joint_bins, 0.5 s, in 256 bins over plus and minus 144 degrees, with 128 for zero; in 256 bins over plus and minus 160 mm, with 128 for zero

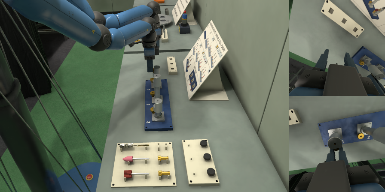R joints -40 40 47 0 -88 55, 520 160 125, 0 0 -100, -25 -97 0, 16. L joints 15 31 67 0 -98 -8, 600 356 142, 0 0 -100, 13 -99 0, 52. Torso joints 837. Base. Camera 256 -886 707, 17 80 -57, 97 -24 -5

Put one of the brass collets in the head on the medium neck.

128 128 128 128 128 128 70 128 128 128 128 128 128 142 128 128 128 128
